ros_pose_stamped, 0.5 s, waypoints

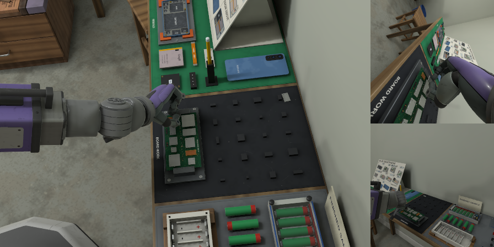R 656 51 40, 61 -15 -78, 31 95 6, 0, tips 17 37 104, 19 57 104, 7 33 76, -8 30 69, -17 31 61. Base. Camera 553 -608 908, 10 58 -81, 95 -30 -10
pose: {position: {x: 0.6564, y: 0.0508, z: 0.0400}, orientation: {x: 0.155, y: 0.931, z: -0.024, w: 0.329}}
gripper: {position: 0.0000}
thumb: {thumb_x: 0.0173, thumb_y: 0.0373, thumb_z: 0.1041}
index: {index_x: 0.0190, index_y: 0.0569, index_z: 0.1041}
middle: {middle_x: 0.0068, middle_y: 0.0330, middle_z: 0.0756}
ring: {ring_x: -0.0078, ring_y: 0.0295, ring_z: 0.0685}
little: {little_x: -0.0172, little_y: 0.0305, little_z: 0.0611}
base: {forward: 0.0000, left: 0.0000, turn_left: 0.000}

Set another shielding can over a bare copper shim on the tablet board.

pose: {position: {x: 0.6449, y: 0.0562, z: 0.0287}, orientation: {x: 0.152, y: 0.933, z: -0.020, w: 0.325}}
thumb: {thumb_x: 0.0173, thumb_y: 0.0402, thumb_z: 0.1021}
index: {index_x: 0.0195, index_y: 0.0530, index_z: 0.1020}
middle: {middle_x: 0.0068, middle_y: 0.0330, middle_z: 0.0771}
ring: {ring_x: -0.0084, ring_y: 0.0295, ring_z: 0.0691}
little: {little_x: -0.0161, little_y: 0.0315, little_z: 0.0631}
